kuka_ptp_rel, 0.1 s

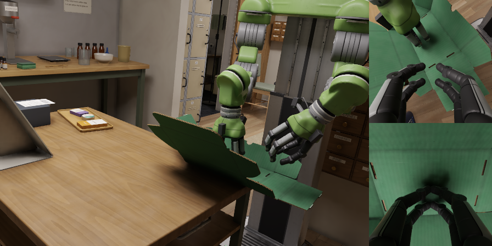R joints -26 22 45 43 58 -140 -12, 557 53 878, -1 6 -100, -6 100 6, 0, tips 19 -5 147, 18 7 147, -18 6 147, -18 -6 146. L joints 17 8 80 21 97 -150 27, 562 206 964, 3 -54 -84, -85 43 -30, 20, tips 19 18 147, 18 -18 147, -18 -18 147, -18 18 147. Torso joints 660. Base. Camera 1355 527 1277, -74 -61 -30, -65 75 9

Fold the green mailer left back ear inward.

R: PTP_REL {A1 0.04, A2 0.54, A3 -0.83, A4 -0.21, A5 -0.53, A6 0.75, A7 -0.60}
R: SET_thumb({thumb_x -0.4, thumb_y 4.0, thumb_z -2.0})
R: SET_index({index_x 0.0, index_y -6.0, index_z -2.8})
R: SET_middle({middle_x 0.0, middle_y -5.7, middle_z -3.6})
R: SET_ring({ring_x 0.0, ring_y 5.7, ring_z -3.0})
L: PTP_REL {A1 1.80, A2 3.04, A3 -1.88, A4 -3.41, A5 1.47, A6 0.45, A7 4.31}
L: GRIP(24.9)
L: SET_index({index_x 0.0, index_y -1.6, index_z 0.0})
L: SET_middle({middle_x 0.0, middle_y -1.1, middle_z 0.0})
L: SET_ring({ring_x 0.0, ring_y 1.6, ring_z 0.0})
SET_torso({t1 -1.6})
